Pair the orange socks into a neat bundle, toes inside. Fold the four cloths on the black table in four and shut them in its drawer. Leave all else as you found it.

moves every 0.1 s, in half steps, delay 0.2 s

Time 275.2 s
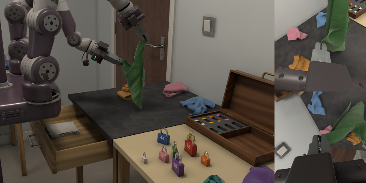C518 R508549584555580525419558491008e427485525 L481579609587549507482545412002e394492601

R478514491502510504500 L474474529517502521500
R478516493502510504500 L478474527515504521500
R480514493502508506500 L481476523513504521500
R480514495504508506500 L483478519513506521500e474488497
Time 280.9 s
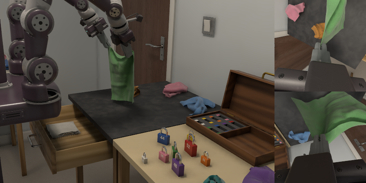C518 R491565577521585549441471575003e425485520 L466565625547586519426550455002e378484601

R498500498507512512500
L498500500
hold
hold
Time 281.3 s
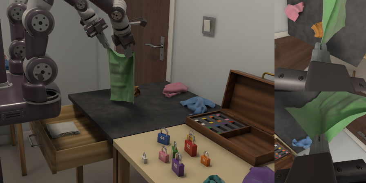C518 R491565577516583553454459579003e426485520 L465565625546587520424550458002e377484601

hold
R498498500502500500500
B492500500
B478500500
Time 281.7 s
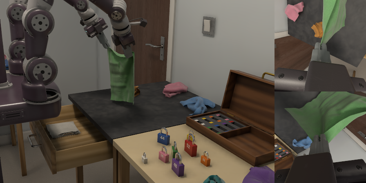C518 R491565577516583553454459579003e426485520 L465566625546587520424550458002e378485601

B463500500
B452501500
B447501500
B450501500
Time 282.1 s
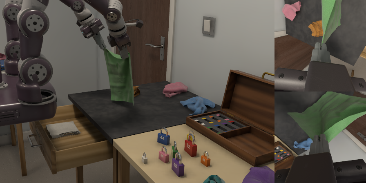C518 R485566574516583554454458578003e418485516 L459566622546587519424549458002e369484596

B460500501
B474500501
B490500500
hold
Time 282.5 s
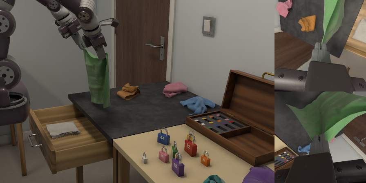C518 R462565562517583554454458578003e398485506 L436565611546586520425550458002e349485586

hold
hold
hold
R494496496
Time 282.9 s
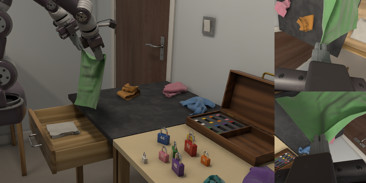C518 R463566563516583554454458578003e398485506 L437566611546587519424550458002e349485586

hold
hold
hold
hold
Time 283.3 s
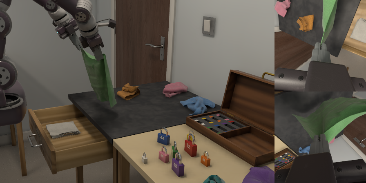C518 R462565562516583554454458578003e398485506 L436565611546587520424550458002e349485586

hold
hold
hold
hold
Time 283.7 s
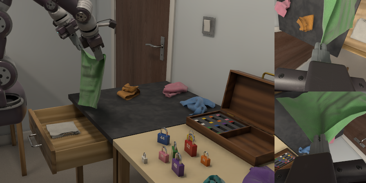C518 R462565562516583554454458578003e398485506 L436566611546587520424550458002e349485586

hold
hold
hold
hold
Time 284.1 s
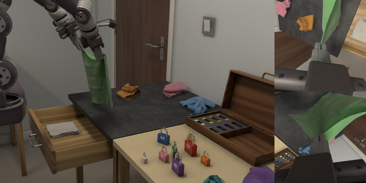C518 R462565562516583554454458578003e398485506 L436566611546587520424550458002e349485586

hold
hold
hold
hold
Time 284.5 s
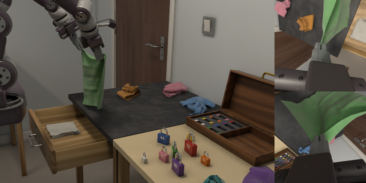C518 R462565562516583554454458578003e398485506 L436566611546587520424550458002e349485586

hold
hold
hold
hold
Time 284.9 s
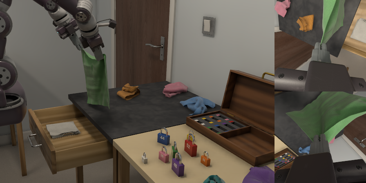C518 R462565562516583554454458578003e398485506 L436566611546587520424550458002e349485586

hold
hold
hold
hold
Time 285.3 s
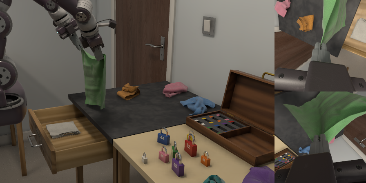C518 R462565562516583554454458578003e398485506 L436566611546587520424550458002e349485586

hold
hold
hold
hold
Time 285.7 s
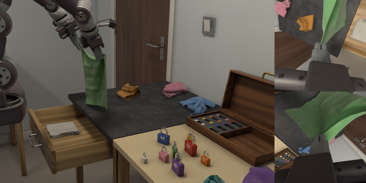C518 R462565562516583554454458578003e398485506 L436566611546587520424550458002e349485586

hold
hold
hold
hold
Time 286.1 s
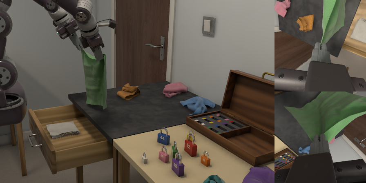C518 R462565562516583554454458578003e398485506 L436566611546587520424550458002e349485586

hold
hold
hold
hold
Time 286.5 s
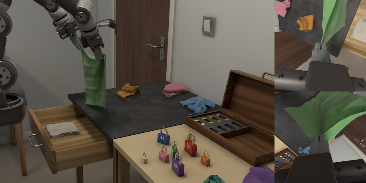C518 R462565562516583554454458578003e398485506 L436566611546587520424550458002e349485586

hold
hold
hold
hold
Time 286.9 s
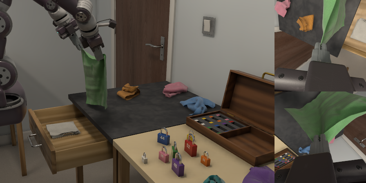C518 R462565562516583554454458578003e398485506 L436566611546587520424550458002e349485586

hold
hold
hold
hold
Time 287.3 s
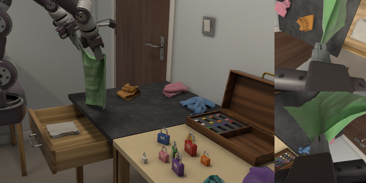C518 R462565562516583554454458578003e398485506 L436566611546587520424550458002e349485586

hold
hold
hold
hold
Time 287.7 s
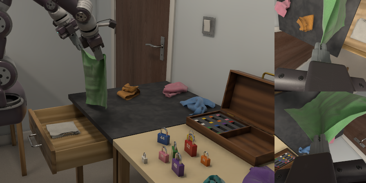C518 R462565562516583554454458578003e398485506 L436566611546587520424550458002e349485586

hold
hold
R477516489498498502500 L484500491502500500500
R457532478496496502500 L471502484
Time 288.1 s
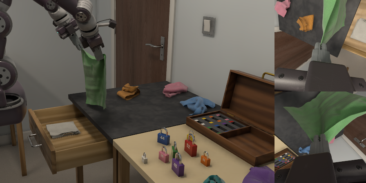C518 R462565562516583554454458578003e398485506 L436566611546587520424550458002e349485586

R453538475494496502500 L467502482504500502500
R457540480494496504500 L469504484
R467544484494496504500 L477508489504500502500
R475542487494496504500 L482512491
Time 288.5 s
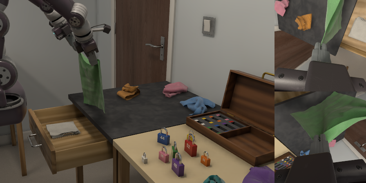C518 R456571559514584552453460578003e395485504 L432566608546586521424550459002e344484585

R481546489494496506500 L486520491
R486548491494498506500 L486530493
R490548493494498506500 L490538495
R492544498494498506500 L496542498
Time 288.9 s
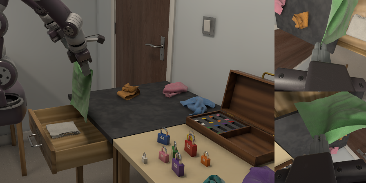C518 R449582556509587548451462579003e398486506 L427570606545586523424550460002e342485584

R504538504494500506500 L508540504
R520532509 L519534511
R535528518498500500500 L535530520
R547524525 L549528525
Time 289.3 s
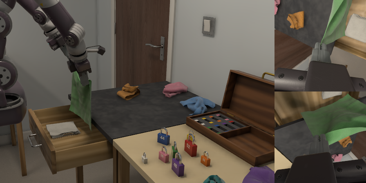C518 R449591555505589544452463580003e405488509 L427578606545587523424550460002e347485585

R552524529496500500500 L554526529502500500500
R554524529 L556526531
R552522529 L554524531
R549520527 L552522529
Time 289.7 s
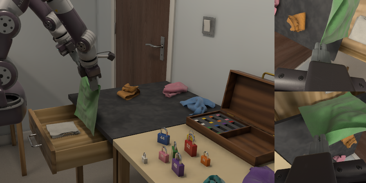C518 R460598561504591542452465581003e419493517 L438586612544587523423550460002e365488589

R547518527 L550522529
R549518527 L552522531
R551518527 L554520531
R550518529 L554520529
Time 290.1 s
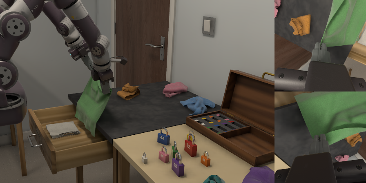C518 R469602566504591542452465581003e426498521 L449591617544587523423550460002e375492592

R549518527 L550518529
R547516527 L548518529
R547516527 L551516527
R547516527 L551518527
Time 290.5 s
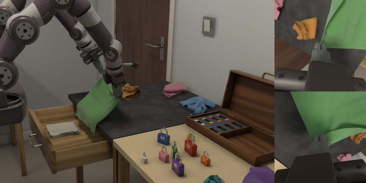C518 R481607572504591542452465581003e435505526 L461597624544587523423549460002e386498596

R549518525 L548518529
R545516523 L545514527
R527506516 L525508515
L508500504
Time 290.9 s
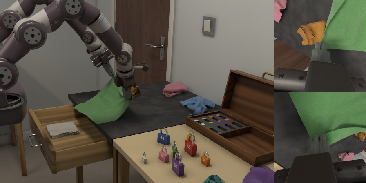C518 R491612578504591542452465581003e443514530 L472602630544587523423550460002e396505600

hold
R496498498
hold
hold
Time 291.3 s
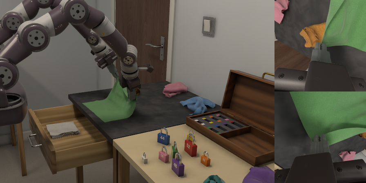C518 R495613580505591542452465581003e445516531 L475603631544587523423550460002e398508602

hold
R498498500
hold
hold
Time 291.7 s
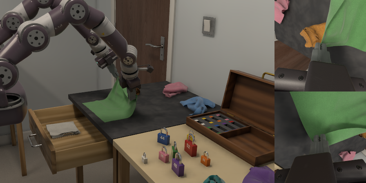C518 R495613580505591542452465581003e445517531 L476603632544587523423550460002e398508602

hold
R486500493498500502500 L473504486502500498500
R473502484496498506500 L445510475502498494500
R463502480496498506500 L436516466502500494500
R463504478496498506500 L436522464502500494500
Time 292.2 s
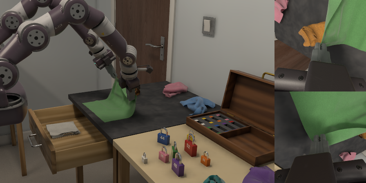C518 R493614579504591541453466581003e444516531 L472604630545586524424551460002e397507601

R461514478496498508500 L436532464
R457522476495498512500 L432544464
R457528476493498512500 L434552466
R461532478493498510500 L438554468
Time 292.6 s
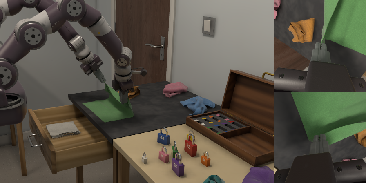C518 R485616574498592538453465581003e443514529 L459609623549583526427555461002e386508596

R465530480496498508500 L446548471
R469526482496498506500 L453544475
R473524484496496504500e502504502 L459540480e476530491
R475524487498496504500 L463538482e490518493
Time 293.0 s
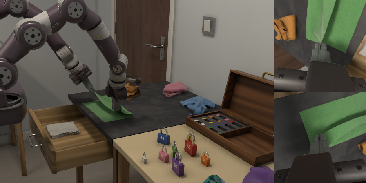C518 R477623570491593534455465582003e443515530 L447619616549584526426555460002e375517592

R481524489498496504500e504504500 L471534484e498514496
R485520489498496502500 L477532487e504512498
R488510493498498502500 L486518491e504506500
R494504498 L492506496500502500500e502502500
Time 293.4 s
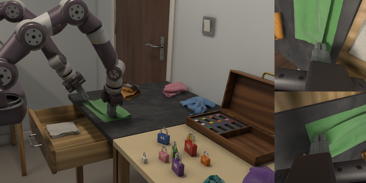C518 R472629567487594532453466581003e445517530 L439628613548584526426555460002e372523590

Le500498500
hold
hold
hold
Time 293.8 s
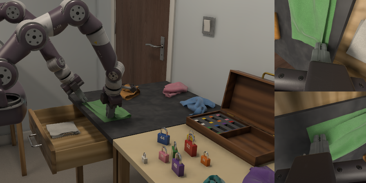C518 R472630567486594531453466581003e445518530 L438629612548584525426554461002e372523590

hold
L498498502
hold
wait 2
R494498496 L494498498
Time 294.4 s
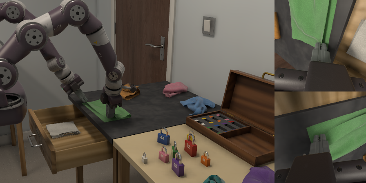C518 R472629567486594531453466581003e445518530 L438629612548584525426554461002e372523590

R490498491500500500523 L488500495500500500518
R495496486 L488498495
R503494480500498498507 L490494495
R507490478498492496500 L488488495498500504500
R507484478496484494500 L482482495495500510503
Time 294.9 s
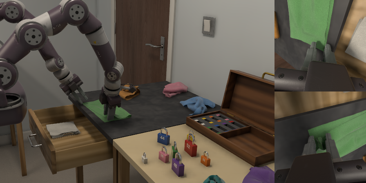C518 R471629565486594531453466581027e445517529 L437629612548584525426554461020e371522590

R507472480494482492500 L476474497493500512500
R505464482494482492503 L474468495493500510500
R503464484494480492500 L476464495495500510500
R505466484494480492500 L482466497493498512505
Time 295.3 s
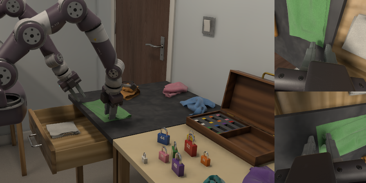C518 R473626561488595528444470577027e444514527 L434625611543587523423549459023e372516590

R505468484494478492500 L490470501489490511500
R505472486496474492500 L494474506489482509500
R505480488496478494500 L496480508489482509500
R503482490496482494503 L495482510490484507500
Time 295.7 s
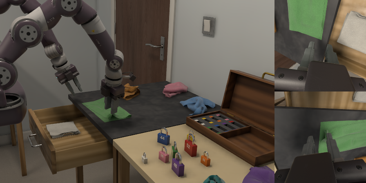C518 R474618557490597523430477568030e440509525 L430618610536591519421541454028e376504592

R502484492496482494500 L495484512492486506500
R500488494496488496500 L496492508496492504503
hold
R498498500500500500500e500498500 Le494504500
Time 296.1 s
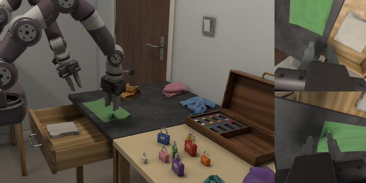C518 R475614555492598518419483556033e437506524 L429614613528595516425532442029e383496595

hold
Re502500500 Le488506497
hold
Re502500500 Le486508497
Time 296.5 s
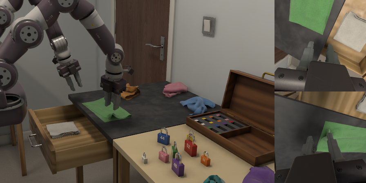C518 R475614555492598518418483555033e438506524 L429614613528595516425531441031e382497595

Re502498500 Le482510495
R498494498500496500500 L498494504498496502500e492504502
R500486492498484496500 L497486514492488506500
R507480488496474492503 L497480524487480509504
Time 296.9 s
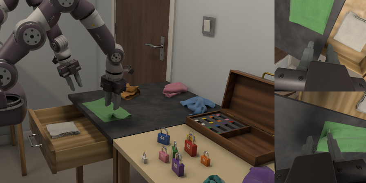C518 R475614554492598518418483555033e438506524 L429614613527595516426531441031e379498594

R507478490494472492500 L500480530487478509500
R502480492494478494500 L501482524490482507500
R500488494496488496500 L499490512494490504500
hold
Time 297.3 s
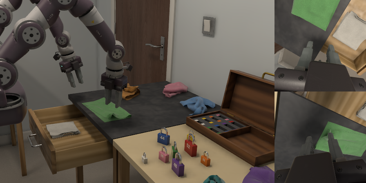C518 R476611553493599514410488542036e436504524 L429610618520597512432523430035e381496598

hold
hold
L498498500
hold
